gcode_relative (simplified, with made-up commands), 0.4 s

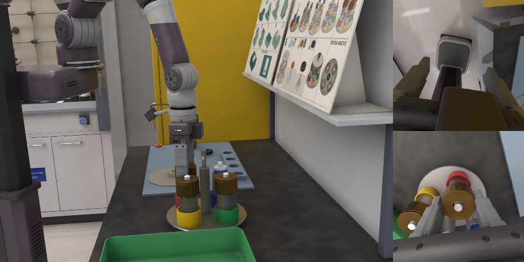R -103 -554 119, 0 0 -100, 100 8 0, 52. L 413 4 231, 0 0 -100, 0 -100 0, 94. Base. Camera -1024 -873 442, 93 29 -23, 29 -96 -4

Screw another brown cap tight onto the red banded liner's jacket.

T1 G91 G1 X0.2 Y0.2 Z-0.3 A-0.3 B-0.1 C-49.5 S42.2
